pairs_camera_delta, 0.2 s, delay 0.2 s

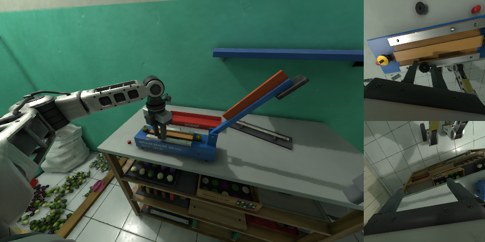R 337 132 178, 0 83 56, -93 -21 31, 110. L -92 60 514, 1 83 56, 79 34 -51, 34. Base. Camera 429, 0 -83 -56

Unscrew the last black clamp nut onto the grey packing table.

R: position x=+0 y=+0 z=+0 | L: position x=+0 y=-1 z=-1 rotation rx=+0.5 ry=+5.4 rz=+3.6 grip=-34
